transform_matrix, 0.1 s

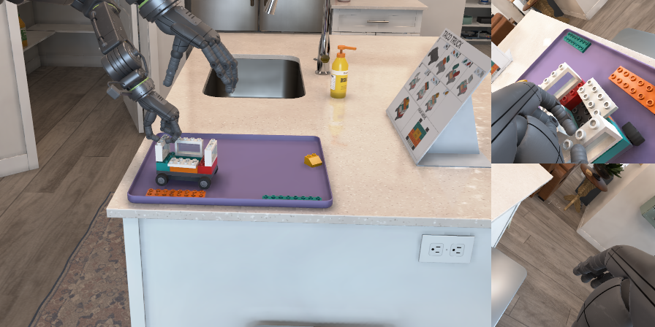R 575 -82 339, 0 0 -100, 100 0 0, 81, tips 13 -10 103, 18 89 104, 3 90 105, -11 90 102, -24 88 86. L 406 273 89, -3 -2 -100, -100 0 3, 5, tips 15 -26 90, 16 -50 92, 5 -38 52, -8 -35 47, -18 -35 43. Base. Camera 779 -954 588, -14 91 -40, 99 15 1
right matrix: 0.000 1.000 -0.002 0.575 1.000 0.000 -0.002 -0.082 -0.002 -0.002 -1.000 0.339; gripper: 0.081; thumb: 0.013 -0.010 0.103; index: 0.018 0.089 0.104; middle: 0.003 0.090 0.105; ring: -0.011 0.090 0.102; little: -0.024 0.088 0.086
left matrix: 0.001 -1.000 -0.027 0.406 -1.000 -0.001 -0.021 0.273 0.021 0.027 -0.999 0.089; gripper: 0.005; thumb: 0.015 -0.026 0.090; index: 0.016 -0.050 0.092; middle: 0.005 -0.038 0.052; ring: -0.008 -0.035 0.047; little: -0.018 -0.035 0.043
base: 0.000 0.000 0.000

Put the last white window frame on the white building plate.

right matrix: 0.000 1.000 -0.002 0.576 1.000 0.000 -0.001 -0.082 -0.001 -0.002 -1.000 0.339
left matrix: 0.002 -1.000 -0.028 0.407 -1.000 -0.001 -0.021 0.272 0.021 0.028 -0.999 0.090; gripper: 0.000; thumb: 0.015 -0.029 0.089; index: 0.016 -0.046 0.090; ring: -0.008 -0.036 0.047
